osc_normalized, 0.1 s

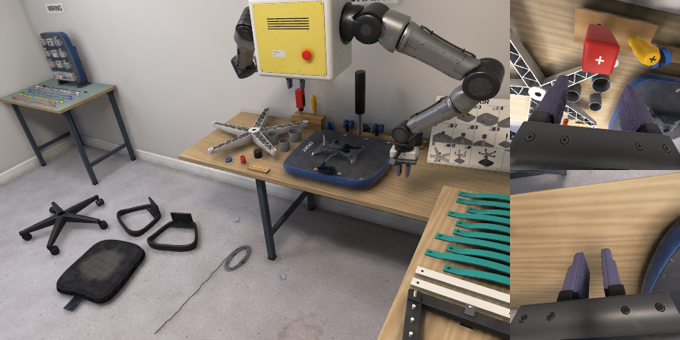R 101 -349 767, -4 -5 -100, -7 100 -4, 20. L 544 356 896, 0 0 -100, -1 -100 0, 66. Base. Camera -1225 -672 1640, 67 53 -52, 55 -82 -14

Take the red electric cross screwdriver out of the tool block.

[0.000, 0.000, 0.000, 0.000, 0.000, 0.000, 0.58, 0.063, 0.002, -0.012, 0.000, 0.000, 0.000, -0.13, 0.000, 0.000, 0.000]
